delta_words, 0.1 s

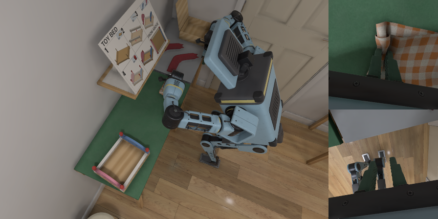R 346 1055 1013, 0 100 0, 39 0 92, 26. L 94 1168 808, -19 98 9, 44 1 90, 9. Base. Camera 1965, 5 86 50, 100 -6 0

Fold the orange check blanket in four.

R right 0 L left 1 up 4 near 2 tipaway 1 close 4 B500500500
